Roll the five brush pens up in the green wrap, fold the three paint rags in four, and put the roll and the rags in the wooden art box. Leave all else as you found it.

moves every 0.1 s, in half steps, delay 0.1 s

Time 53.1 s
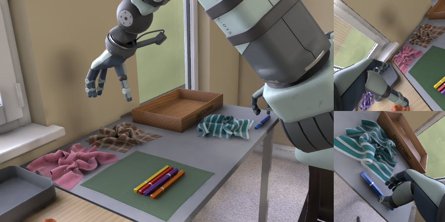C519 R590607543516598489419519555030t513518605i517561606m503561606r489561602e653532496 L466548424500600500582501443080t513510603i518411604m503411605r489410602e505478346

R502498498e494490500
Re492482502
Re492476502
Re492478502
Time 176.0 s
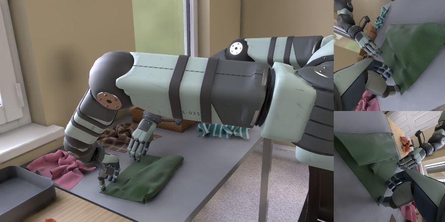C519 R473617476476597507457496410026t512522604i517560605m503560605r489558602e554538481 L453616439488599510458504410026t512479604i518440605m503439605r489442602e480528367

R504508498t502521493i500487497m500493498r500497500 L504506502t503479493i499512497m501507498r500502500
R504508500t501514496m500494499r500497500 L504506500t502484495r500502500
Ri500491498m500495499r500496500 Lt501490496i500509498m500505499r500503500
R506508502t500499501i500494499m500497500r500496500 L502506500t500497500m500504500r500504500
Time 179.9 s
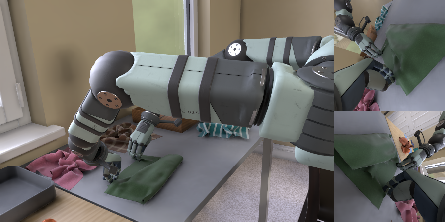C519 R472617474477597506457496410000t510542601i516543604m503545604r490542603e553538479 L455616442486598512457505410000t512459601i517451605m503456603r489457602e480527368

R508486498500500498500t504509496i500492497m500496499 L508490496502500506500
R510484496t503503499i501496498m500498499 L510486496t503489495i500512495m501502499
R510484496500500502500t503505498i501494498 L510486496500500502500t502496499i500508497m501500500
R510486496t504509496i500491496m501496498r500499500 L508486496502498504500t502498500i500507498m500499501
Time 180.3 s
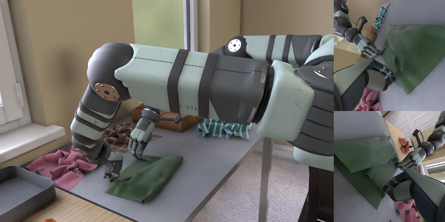C519 R473615474479598506457496410000t511542601i517544604m503544604r490542603e553535480 L456615441482598512457504410000t512459601i517451605m503456603r489457602e480524367

Rt504511495i499490496r500500499
Rt504513493i499489495m501495498 L504496498500500500500
Rr500501500 Lt502497499m500501500r500501500
R502498500t504511495i499491496m500495498 Lt502496499
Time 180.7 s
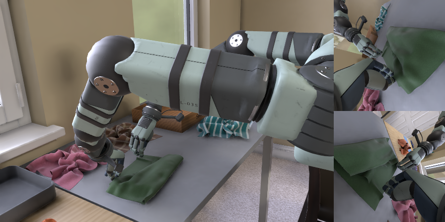C519 R474613473478597506457496410000t511543601i518543604m504545604r490541602e554532481 L457613441481597513458504409000t512460602i518451606m503455604r489457602e481522366

Rt502502499i498497499m500498499
Rt501497501i499501501m500499500 Lm500501499
R504498498500504498500t501495501i500502501m500501500r500501500 Li499508497
R502498500498510496500t500492502i501502501m500502501r500503500
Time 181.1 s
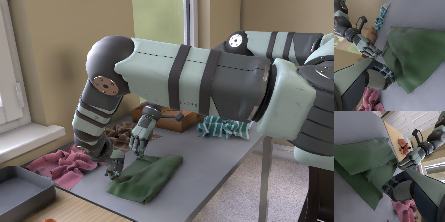C519 R474613474478597506457496410000t511541601i519544605m503545605r489542602e554532481 L457613441481597513458504410000t512460602i518451606m503455604r489458602e481521366

R502496500496514494500t500487502i501506501m500506501r500506500
R502496502496518492500t500490502i500505501m500503501
R502496502494520492500t500491501i499506500m500505500r500507500
R502498500494522492500t500497501i499502500m500502500r500504500
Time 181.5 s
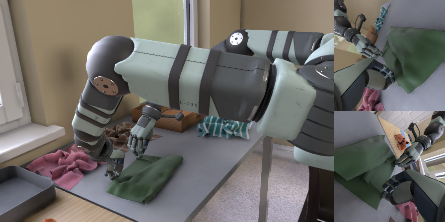C519 R474613474484599506447496416007t511530603i519549606m503549606r490548602e554531481 L457613441481597513458504410000t512460602i518451606m503455604r489458602e481521366

R502498502494522492500t501495501i499504500m500505500r500506500
R502498502494520492500t501498501i499502500m500502500r500502500
R506498502492518492500t501496501i499504500m500504500r500505500
R506500504492516492500t501500500i500500499m500501500r500501500
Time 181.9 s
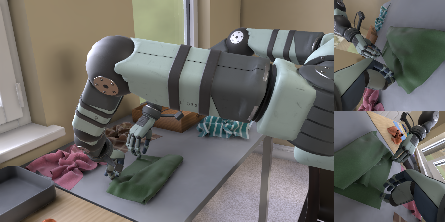C519 R475613474492600502432496426016t512525604i518553606m503553605r489553602e555531482 L457613441481597513458504410000t512460602i518451606m503455604r489458602e481522366

R508502506492516492500t500497500i500503499m500503500r500504500
R510504504494516492500t501500500i500500499m500500499r500499500
R510504502494512494500t500496500i500504500m500503500r500503500
R506504502496508498500t500494500i500506500m500506500r500506500
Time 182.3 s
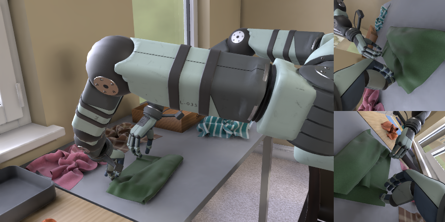C519 R476613475497600498425496434019t513524604i518555605m503555605r489555602e555531483 L457613441481597513458504410000t512460602i518451606m503455604r489458602e481522366

R504506502498504500500t500491500i500510500m500510500r500509500
R504508500t500492500i500508500m500509500r500508500
R504508500t500494500r500505500
R504508498m500502500
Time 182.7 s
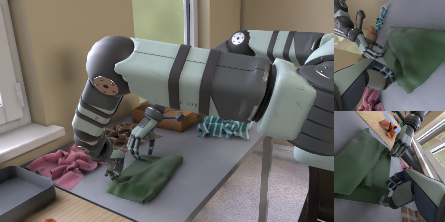C519 R476615476498600496423496436037t513515605i518564605m503565605r489564602e556532483 L457613441481597513458504409000t512460602i518451606m503455604r489458602e481522366

hold
hold
hold
R502500500
R502504500
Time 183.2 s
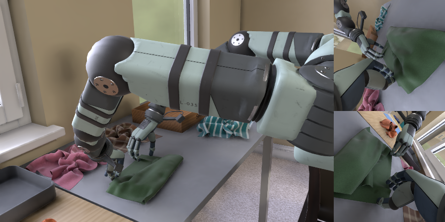C519 R476616475498600496423496436040t512513605i518565605m503566605r489566602e556533483 L457613441481597513458504410000t512460602i518451606m503455604r489458602e481522366

R502508498
R502508498
R504510498
Rt500501500
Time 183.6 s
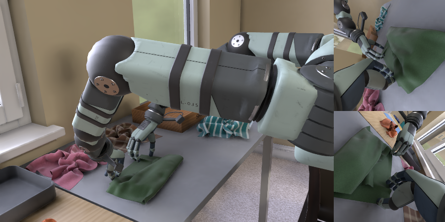C519 R476617475498600496423496436041t512512604i518565605m503566605r489566602e555534483 L457613440481597513458504409000t512460602i518451606m503455604r489458602e481522366

hold
R504510500
hold
Rt500502500
R504510498
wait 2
R504510498498500500500t500501500r500499500
R502510498t500506500i500498500m500499500r500495500
R502510496t501513499i500494500m500497500
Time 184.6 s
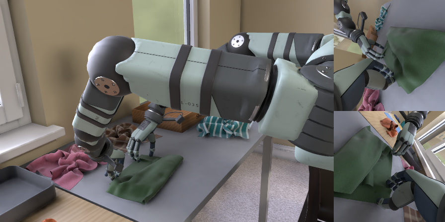C519 R476617475498600497423496436041t513512604i518565605m503566605r489565602e555534483 L457613441481597513458504410000t512460602i518451606m503455604r489458602e481522366

R502510496t501521496i499489498m500494499r500496500
R502508496t502524494i499487497m500492498r500497500
R502508496i500490498m500493499r500495500
R502506496t501506499m500495500r500494500
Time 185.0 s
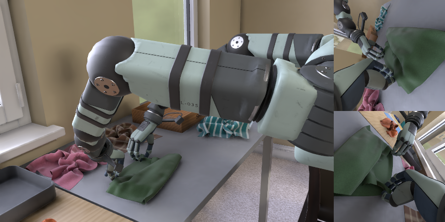C519 R476618475498600496423496436010t514533600i517553603m503559603r489560602e555535482 L457613441481597513458504410000t512460602i518451606m503455604r489458602e481522366

R502506498t499497502i500499501r500494500
R504508498t499494503i500501501m500498501r500495500
R504508498t499493503i500502502r500496500
R504510498498500500500i500503501
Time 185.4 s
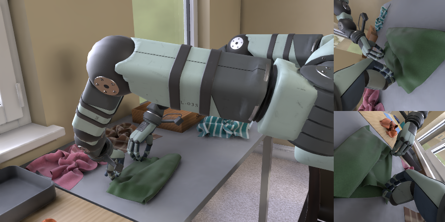C519 R475618474497600496424495436006t514534601i517550603m503555603r489553602e555535482 L457613441481597513458504410000t512460602i518451606m503455604r489458602e481522366

Rt499493502i500504501m500501501r500501500
R504512498t499491503i500505502m500501502r500504500
R502512498t499490504i500505502
R502512498500502500500t499493503i500502501m500500501r500501500
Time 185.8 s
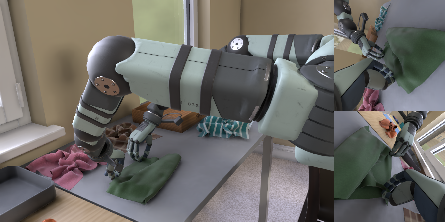C519 R474617474497600495424494436009t514531602i517553605m503554604r489554602e555536482 L457613440481597513458504409000t512460602i518451606m503455604r489458602e481522366

R504512500t499498501i500499500r500497500
R504512500498500500500t500505498i500494498m500497499r500494500
Rt500511496i500491497m500496498
R504510498498500502500t501515494i500490496m500494498
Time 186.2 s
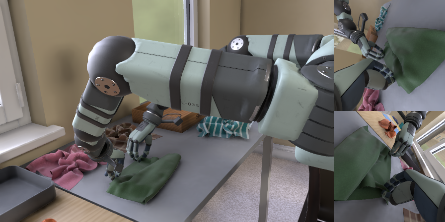C519 R474617474496600494423493436006t514533602i517551604m503553604r489551602e555536482 L457613441481597513458504410000t512460602i518451606m503455604r489458602e481522366

R504508496t501513495i500492497
R504508498498500500500
R502508496498500500500t502512495i499492498m500497500r500499500
Ri499491497m500497499r500498500
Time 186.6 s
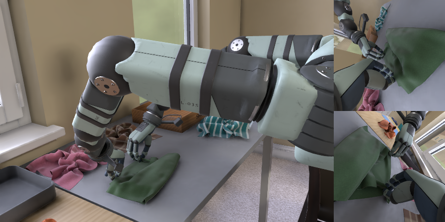C519 R474618474495600493424491436000t514537601i518549603m503549603r489549602e555537482 L457613441481597513458504410000t512460602i518451606m503455604r489458602e481522366

R502510496498500502500t502513494m500496499
Ri500490497r500498500
R502510498498500500500
R502510496498500500500t502514494
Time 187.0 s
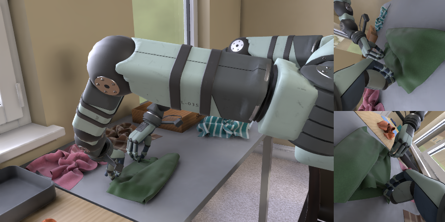C519 R473618473493599492424489436000t513537601i517548604m503548603r489547602e555538482 L457613441481597513458504410000t512460602i518451606m503455604r489458602e481522366

Ri500489496m501496499r500499500
hold
Ri499489496r500499500
Rt502515494
Rt501515493r500499500
Rm500496499
Ri499488495m500495498r500499500
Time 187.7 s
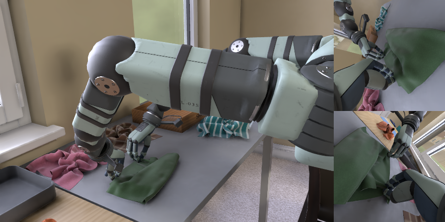C519 R473618473492599491424488436000t513537602i517548605m504547604r489545602e555538482 L457613441481597513458504410000t512460602i518451606m503455604r489458602e481522366

Rt502515493
hold
R506506498504500498500
R506502498506500498500 L502498500502500500500
R506496498508500498500 L502498498502500498500
R508490496510498498500 L502496498502500498500
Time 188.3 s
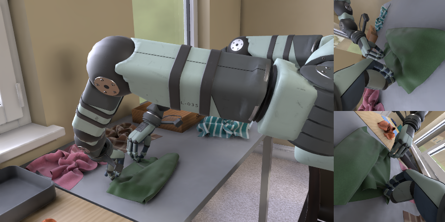C519 R473617473493600493424490436000t513537602i517548605m504547604r489544602e555536482 L457613441481597513458504410000t512460602i518451606m503455604r489458602e480522365

R506484496510498500500
R506484498508498504500 L502496498502500500500
R508484496506496506500 L502494498
R510484496508494506500 L504492500
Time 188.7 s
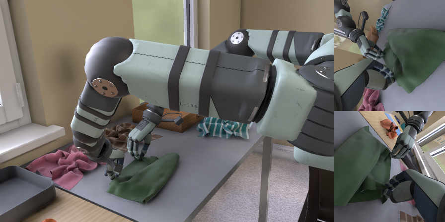C519 R474615472493600500425494434000t513537602i517548605m504547604r489544602e555531482 L457613440482597515458506410000t512460602i518451606m503455604r489458602e480522365

R510484496508492506500 L508490498
R510484496508490508500 L508488496500500502500
R512484496508490508500 L508486496
R512484494506492508500 L510486496502500502500
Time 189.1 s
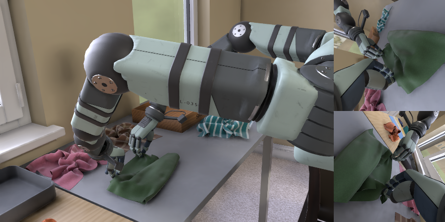C519 R476612472487599505429495430000t513537602i517548605m504547604r489544602e556526483 L458611440481597515458506410000t512460602i518451606m503455604r489458602e480520364

R510484494506494506500 L510486496
R512486496506496506500 L510486496500500502500
R512486496504498506500 L510486496500500502500
R512486496504500504500 L510486496
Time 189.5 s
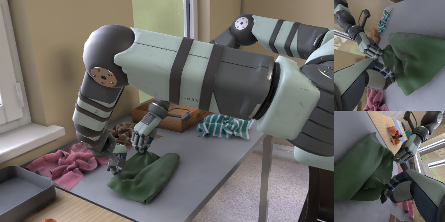C519 R477609471482598509433495426000t513537602i517548605m504547604r489544602e558521483 L459608439480597516458506410000t512460602i518451606m503455604r489458602e481517362

R512486494504500504500 L512486496500500502500
R514486494504500504500 L512486494
R514486494 L512486494502500502500
R512486494502500504500 L514484494502500502500
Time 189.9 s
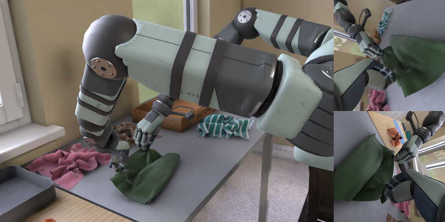C519 R480606470479597512433495426000t513537602i517548605m504547604r489544602e560516484 L461605438479596516458506410000t512460602i518451606m503455604r489458602e481514361

R512486494504500504500 L514484496
R514486494 L512486496500500502500
R512486496502500502500 L512488494
R510488496502500504500 L512488494502500502500
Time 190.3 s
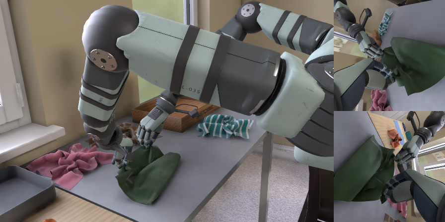C519 R482603469477596514433495426000t513537602i517548605m504547604r489544602e562512484 L464602438478596517458506410000t512460602i518451606m503455604r489458602e482510359

R508490496 L510490496502500502500
R508492496 L508490496500500502500
R508494496 L506494498500500502500
R506496498 L504494498
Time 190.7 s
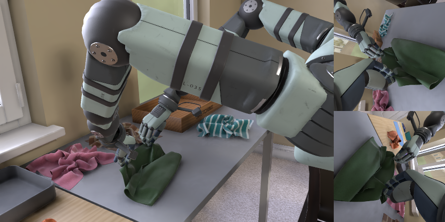C519 R483601468475596515434495425000t513537602i517548605m504547604r489544602e563510484 L465600436476596517457506410000t512460602i518451606m503455604r489458602e483508357

R504496500502500502500
R502498500
R502500498500500500500
R502500498
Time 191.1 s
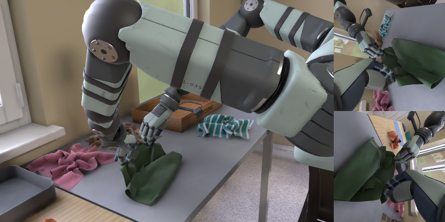C519 R484601468474595516434495425000t513537602i517548605m504547604r489544602e564509484 L465600436476595518457506410000t512460602i518451606m503455604r489458602e483508357

hold
R502498500
hold
hold
